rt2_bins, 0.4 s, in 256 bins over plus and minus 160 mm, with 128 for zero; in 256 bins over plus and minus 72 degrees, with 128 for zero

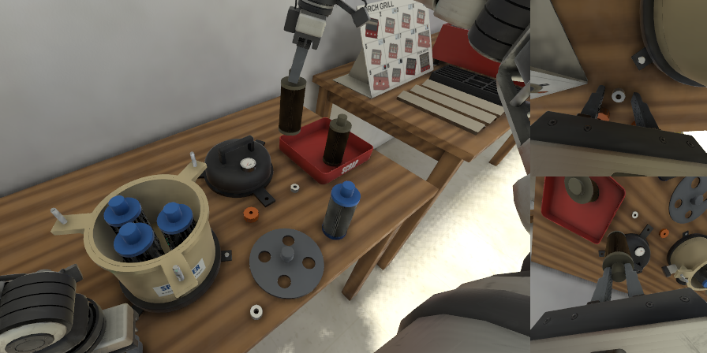R 561 -359 274, 12 17 -98, -79 62 1, 23. L 305 123 14, 0 0 -100, -18 -98 0, 48. Base. Camera 111 -39 507, 62 -34 -70, -48 -88 0

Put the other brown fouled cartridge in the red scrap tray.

0 147 69 88 128 128 115 254 128 128 128 128 128 128 145 128 128 128
